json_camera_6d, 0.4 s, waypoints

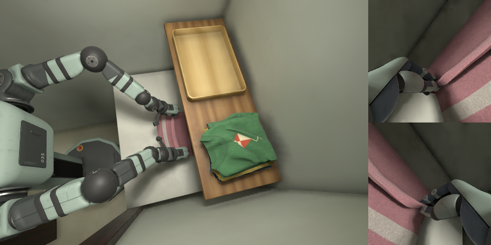R -14 160 928, -4 30 95, 97 -20 11, 0, tips 14 32 105, 20 44 106, 3 43 105, -11 38 102. L -62 -38 993, -5 30 95, -98 17 -10, 0, tips 13 -32 106, 18 -45 106, 3 -43 106, -11 -38 102. Base. Camera 965, 10 -32 -94
{"right": {"position": [-0.014, 0.160, 0.928], "rotation": [-0.223, -0.932, 0.286, 0.974, -0.201, 0.106], "gripper": 0.000, "thumb": [0.014, 0.032, 0.105], "index": [0.020, 0.044, 0.106], "middle": [0.003, 0.043, 0.105], "ring": [-0.011, 0.038, 0.102]}, "left": {"position": [-0.062, -0.038, 0.993], "rotation": [0.197, 0.937, -0.288, -0.979, 0.174, -0.104], "gripper": 0.000, "thumb": [0.013, -0.032, 0.106], "index": [0.018, -0.045, 0.106], "middle": [0.003, -0.043, 0.106], "ring": [-0.011, -0.038, 0.102]}, "base": [0.000, 0.000, 0.000]}

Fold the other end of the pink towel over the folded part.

{"right": {"position": [-0.012, 0.160, 0.928], "rotation": [-0.223, -0.932, 0.286, 0.974, -0.201, 0.105], "gripper": 0.000, "thumb": [0.015, 0.053, 0.096], "index": [0.017, 0.032, 0.101], "middle": [0.003, 0.039, 0.103], "ring": [-0.011, 0.038, 0.102]}, "left": {"position": [-0.060, -0.040, 0.994], "rotation": [0.198, 0.937, -0.288, -0.979, 0.175, -0.103], "gripper": 0.000, "thumb": [0.015, -0.059, 0.096], "index": [0.016, -0.030, 0.100], "middle": [0.004, -0.036, 0.103], "ring": [-0.011, -0.038, 0.102]}, "base": [0.000, 0.000, 0.000]}
